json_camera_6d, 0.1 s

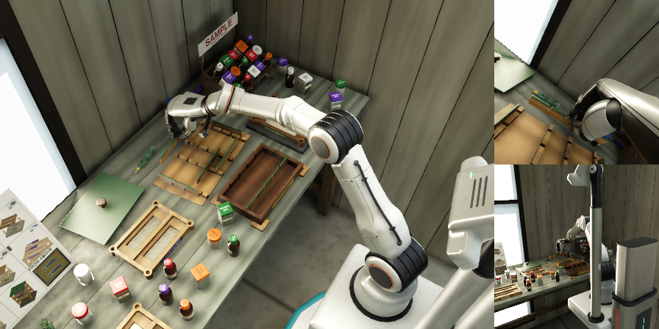R -230 -105 1608, -21 52 83, -87 -49 9, 0, tips 21 55 176, 34 74 178, 9 75 177, -14 61 79, -31 59 72. Base. Camera 1288, -1 -62 -78
{"arm": {"position": [-0.230, -0.105, 1.608], "rotation": [-0.451, 0.701, -0.553, -0.867, -0.490, 0.087], "gripper": 0.000, "thumb": [0.021, 0.055, 0.176], "index": [0.034, 0.074, 0.178], "middle": [0.009, 0.075, 0.177], "ring": [-0.014, 0.061, 0.079], "little": [-0.031, 0.059, 0.072]}, "base": [0.000, 0.000, 0.000]}

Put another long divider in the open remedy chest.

{"arm": {"position": [-0.230, -0.109, 1.604], "rotation": [-0.451, 0.701, -0.553, -0.867, -0.491, 0.086], "gripper": 0.000, "thumb": [0.025, 0.085, 0.163], "index": [0.030, 0.058, 0.172], "middle": [0.008, 0.063, 0.170], "ring": [-0.015, 0.061, 0.079], "little": [-0.031, 0.059, 0.072]}, "base": [0.000, 0.000, 0.000]}
